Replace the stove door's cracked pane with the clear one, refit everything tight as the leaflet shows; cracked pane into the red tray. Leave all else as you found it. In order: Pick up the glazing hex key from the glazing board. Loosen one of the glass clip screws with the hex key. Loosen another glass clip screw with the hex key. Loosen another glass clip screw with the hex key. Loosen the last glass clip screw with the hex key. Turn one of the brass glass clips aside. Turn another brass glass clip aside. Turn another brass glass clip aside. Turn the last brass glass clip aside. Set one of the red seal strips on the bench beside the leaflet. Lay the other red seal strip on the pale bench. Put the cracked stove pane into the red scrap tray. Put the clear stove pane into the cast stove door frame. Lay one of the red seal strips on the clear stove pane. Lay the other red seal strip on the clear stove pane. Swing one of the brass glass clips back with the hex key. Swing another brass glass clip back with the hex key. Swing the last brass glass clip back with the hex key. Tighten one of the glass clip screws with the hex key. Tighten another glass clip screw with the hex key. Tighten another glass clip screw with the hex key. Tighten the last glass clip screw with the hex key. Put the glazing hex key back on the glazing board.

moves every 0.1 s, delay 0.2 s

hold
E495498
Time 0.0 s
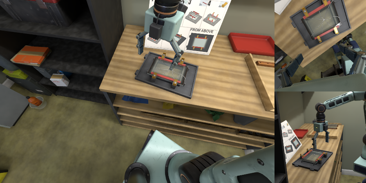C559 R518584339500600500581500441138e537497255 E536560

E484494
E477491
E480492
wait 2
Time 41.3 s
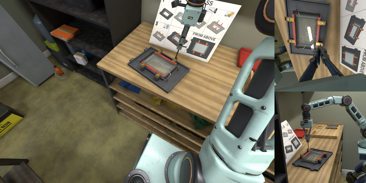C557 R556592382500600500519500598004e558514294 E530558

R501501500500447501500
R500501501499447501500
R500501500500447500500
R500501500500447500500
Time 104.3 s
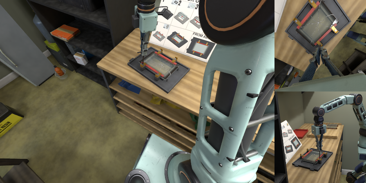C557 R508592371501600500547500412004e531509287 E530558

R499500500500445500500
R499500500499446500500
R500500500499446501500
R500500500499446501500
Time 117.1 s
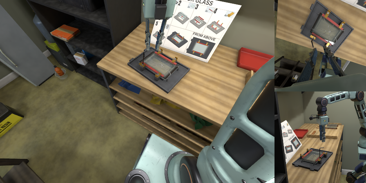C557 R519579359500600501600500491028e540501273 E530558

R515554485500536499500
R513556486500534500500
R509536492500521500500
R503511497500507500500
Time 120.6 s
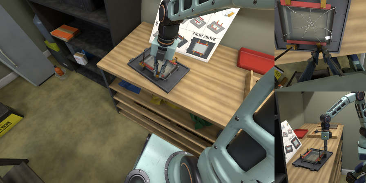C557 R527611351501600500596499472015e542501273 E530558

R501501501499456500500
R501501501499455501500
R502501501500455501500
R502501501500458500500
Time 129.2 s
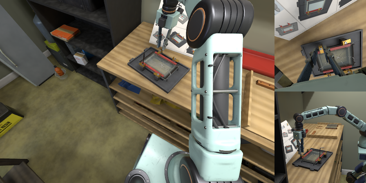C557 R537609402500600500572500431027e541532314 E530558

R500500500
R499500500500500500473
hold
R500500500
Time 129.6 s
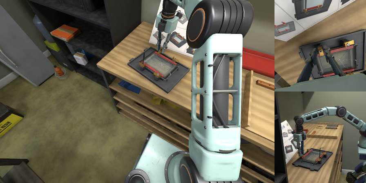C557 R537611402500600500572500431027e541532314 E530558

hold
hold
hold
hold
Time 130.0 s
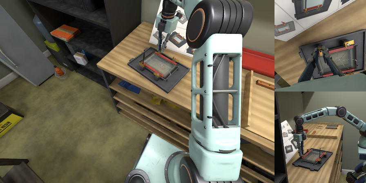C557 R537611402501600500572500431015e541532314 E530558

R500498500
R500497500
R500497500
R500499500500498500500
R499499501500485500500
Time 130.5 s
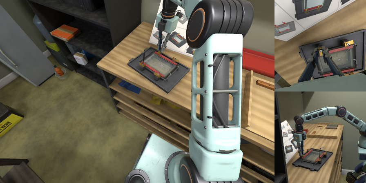C557 R537611402500600500572500431015e541532314 E530558

R499499501500473500500
R499499501500479500500
R500499500
hold
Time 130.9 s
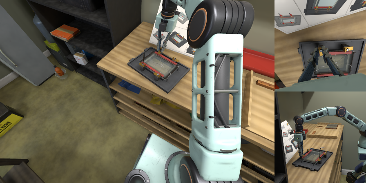C557 R537611402501600500588499453015e542532314 E530558

hold
R500500500
R500501500500497500500
R499501500500481500500
R499501500499464500500
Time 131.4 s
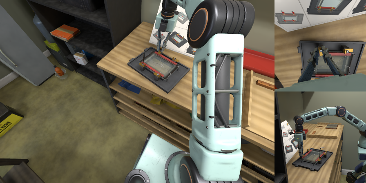C557 R537611402501600500589500454015e542532314 E530558

R499501500499457500500
R498501500499456501500
R498501499500455501500
R499501499500455500500
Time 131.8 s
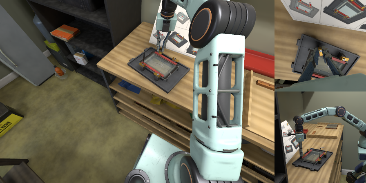C557 R536611402501600500600499504015e545533315 E530558

R498501499500455500500
R499501500499458500500
R499501500499473500500
R500501500500490500515
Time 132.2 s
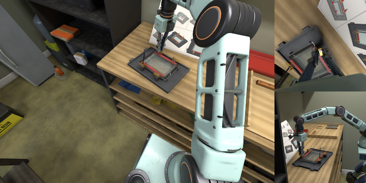C557 R536611402500600500576500565015e547533315 E530558

hold
hold
hold
hold
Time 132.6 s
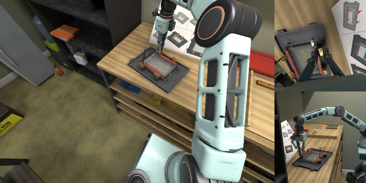C557 R536611402500600500564500577028e548533315 E530558

hold
R500487500
R501476498
R507482486500502500497
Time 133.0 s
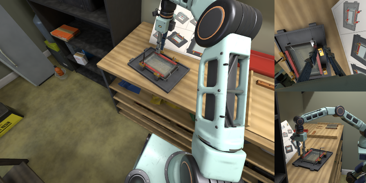C557 R536609402500600500564500577030e548533314 E530558

R514496475500504500497
R518502469500505500497
R516502471500504500500
R510501481499503500500
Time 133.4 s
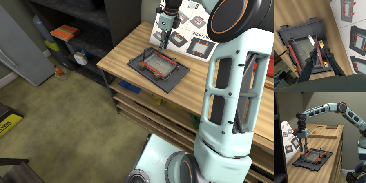C557 R540605393500600501568499574027e551523306 E530558

R504500493499501500500
hold
hold
R499508501
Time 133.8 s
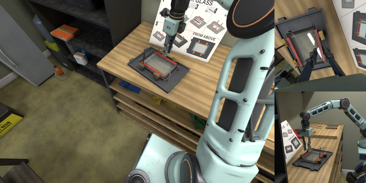C557 R543605388500600500569500572027e552519301 E530558

R499517501
R500521500
R500519499
R500512499
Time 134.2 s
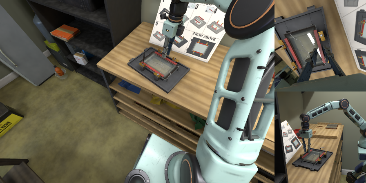C557 R543611388500600500569500572027e552521303 E530558

hold
hold
R500500500500500500473
hold
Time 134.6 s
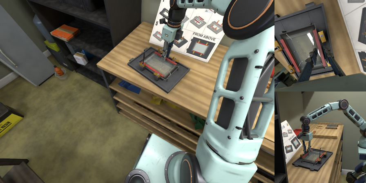C557 R543614388500600500569500572027e553521304 E530558

hold
hold
hold
hold
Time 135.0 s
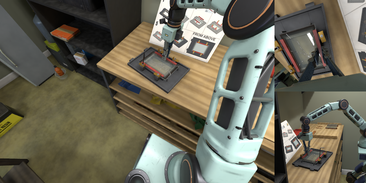C557 R543614388500600500569500572012e553521304 E530558

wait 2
R500478500
R500460500
R500467500
R504489501
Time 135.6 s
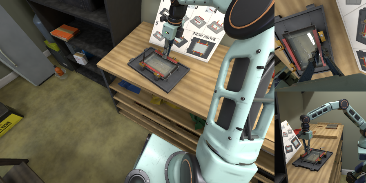C557 R543606388500600500569500572012e552519302 E530558

R526500507
R550501512
R559505514
R552513513
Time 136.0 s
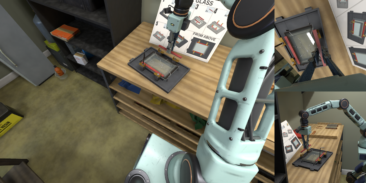C557 R554603390501600500569500572012e556522303 E530558

R534531509
R517546504
R506539501
R501521500
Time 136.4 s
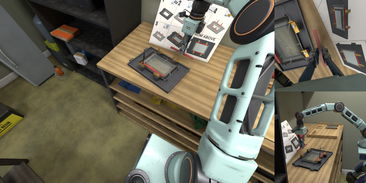C557 R569615394500600499569501572012e563529308 E530558

R499509500
R499505500
R500503500
R500501500500500500515
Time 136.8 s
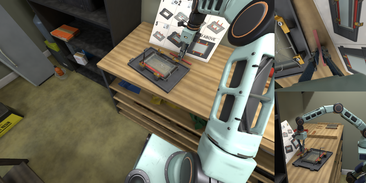C557 R570622394501600500569500572012e564530309 E530558

hold
hold
hold
hold
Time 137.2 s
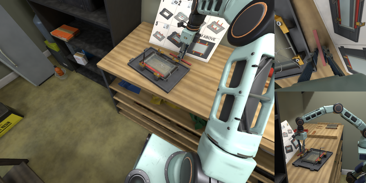C557 R570622394501600500569500572027e564530309 E530558

hold
R500488500
R499475499
R496460497
R490453494
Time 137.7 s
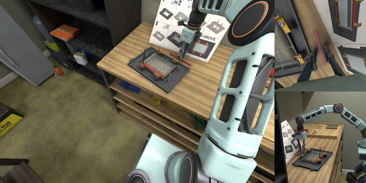C557 R570617394501600500569500572027e563529308 E530558

R476463485
R462482475
R452494468
R447498465
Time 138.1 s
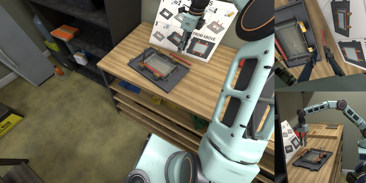C557 R560602388501600500569499572027e558519300 E530558

R445500463
R446500464
R446500464
R449501466
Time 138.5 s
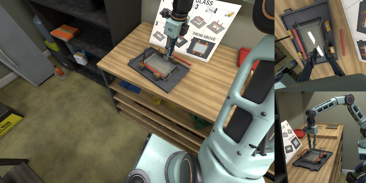C557 R536602373501600501569499572027e549509288 E530558

R469507479
R490513493
R500511501
hold
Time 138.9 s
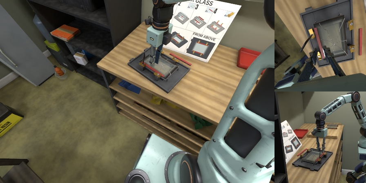C557 R522604363501600500569499572027e545506283 E530558

hold
hold
R501509500
R501517500
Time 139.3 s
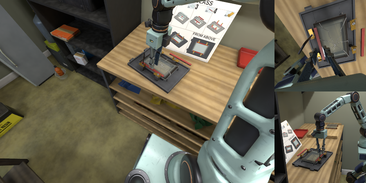C557 R522605363500600500569500572027e545506284 E530558

R500521500
R500519500
R500512500
hold
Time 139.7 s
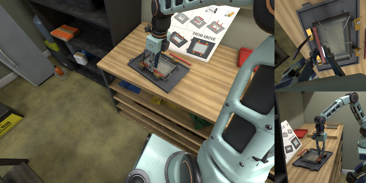C557 R522613363500600500569500572027e545508287 E530558

hold
R500500500500500500473
hold
hold
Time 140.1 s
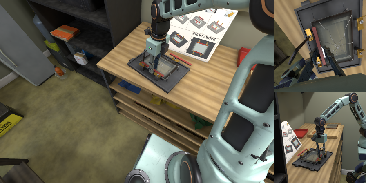C557 R522614364500600500569500572025e545508287 E530558

hold
hold
hold
hold
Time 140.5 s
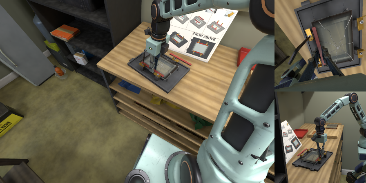C557 R522614363500600500569500572012e545508287 E530558

hold
R500478500
R503460497
R518467482
R530490465
R517500455
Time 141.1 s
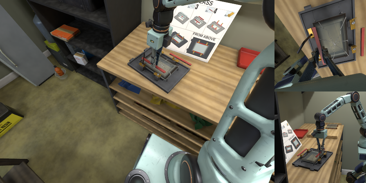C557 R525603360501600500569499572012e546504280 E530558

R494501452
R479502458
R474503466
R473504477
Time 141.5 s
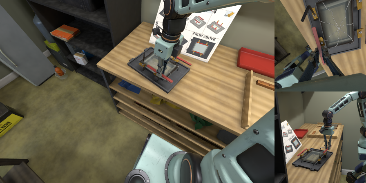C557 R526604341501600501569499572012e543498262 E530558

R472505486
R471507496
R469508506
R468510517
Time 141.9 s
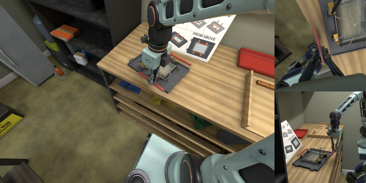C557 R514606335501600500569499572012e541498261 E530558

R466511526
R465511536
R463512544
R463513548
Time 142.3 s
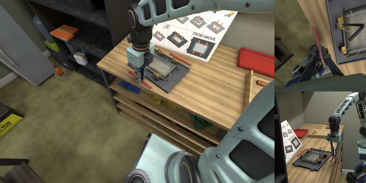C557 R499610345501600499569500572012e539503278 E530558

R462514551
R462514552
R465514549
R478513530
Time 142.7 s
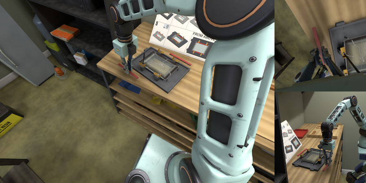C557 R483616367501600498569501572012e531518300 E530558

R493512511
R501508502
R501505501
hold
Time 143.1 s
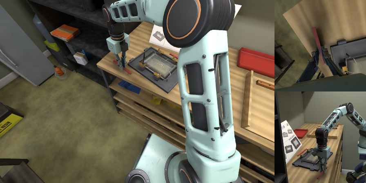C557 R477622375500600500569500572012e526525307 E530558

R500500500500500500515
hold
hold
hold
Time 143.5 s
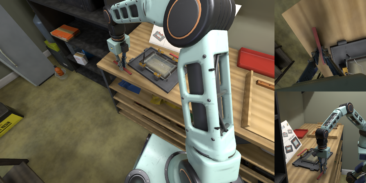C557 R477622375500600500569500572022e526525307 E530558

hold
hold
R500489500
R501476500500500500540
R504460501500500500540
